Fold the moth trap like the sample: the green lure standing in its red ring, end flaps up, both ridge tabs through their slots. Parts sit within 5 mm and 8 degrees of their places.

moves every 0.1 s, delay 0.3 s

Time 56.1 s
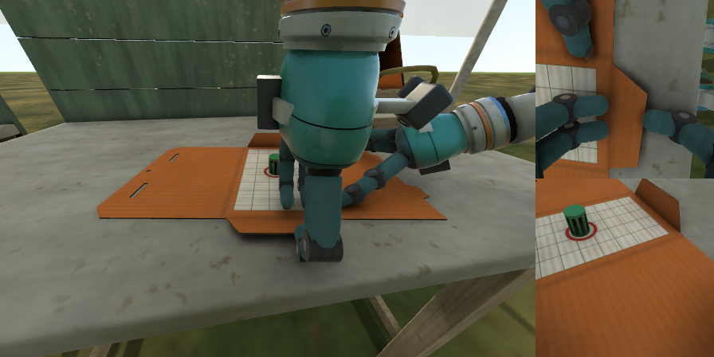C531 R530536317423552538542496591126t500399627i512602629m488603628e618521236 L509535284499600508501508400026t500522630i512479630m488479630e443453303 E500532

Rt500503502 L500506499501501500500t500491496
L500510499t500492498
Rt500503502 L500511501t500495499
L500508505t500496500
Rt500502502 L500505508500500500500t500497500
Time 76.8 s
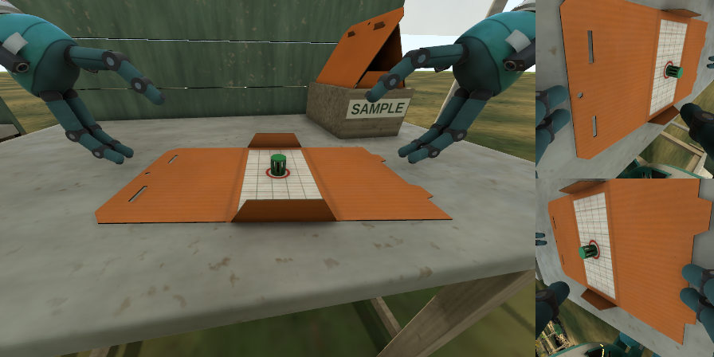C531 R547518315429571500571571500100t500441646i512558647m488558646e625501253 L451518316571571501571429500099t500559645i512442647m488442647e371490254 E500532

Le494472501
Le495474501
Le497476501
Le499477503
Le499483501
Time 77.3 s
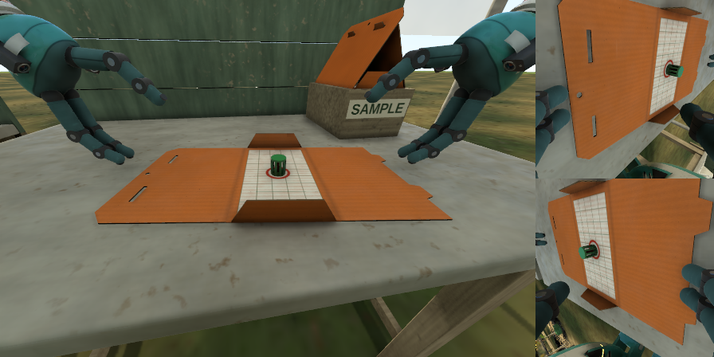C531 R547518314429571500571571500100t500441646i512558647m488558646e625501253 L451518316571571500571429500099t500559645i512442647m488442647e368480254 E500532

hold
hold
hold
hold
R501507501500499500500 L503507496500499500500
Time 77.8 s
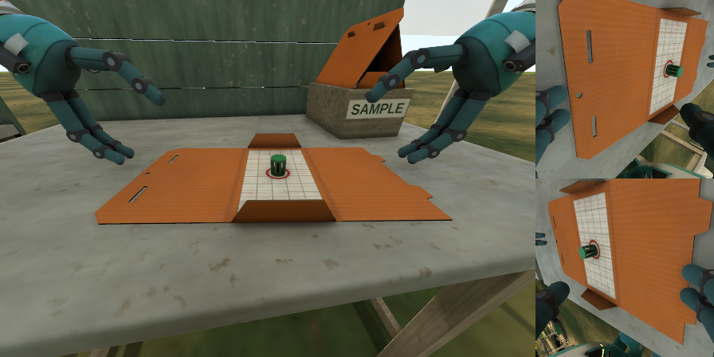C531 R547518314429571500571571500100t500441646i512558647m488558646e625501253 L451518316571571500571429500099t500559645i512442647m488442647e368470255 E500532

R502514502500498500500 L506514494499498500500
R501516501 L505515496499498500500
R499513500 L503513498500499500500
R496508500 L504509499
R495504500 L505505500
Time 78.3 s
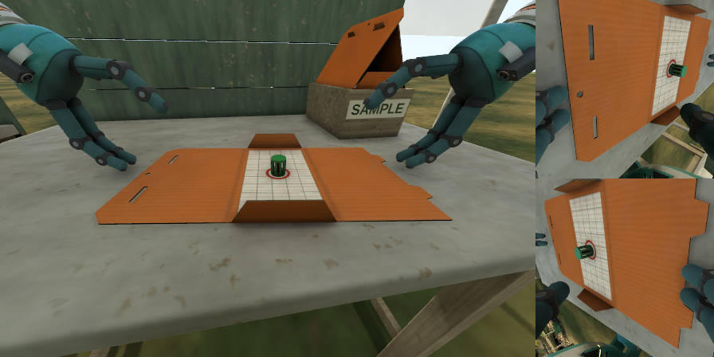C531 R547521315429571499571571501100t500441646i512558647m488558646e624502253 L453521314571571501571429501099t500559645i512442647m488442647e367471255 E500532

R494503500 L507504500i500498500m500498500
R494502500i500502500 L508504500i500497500m500497500
R494502500 L507504500m500496500
R494502500m500502501 L506503500i500496500
Ri500502500 L506504500i500496500
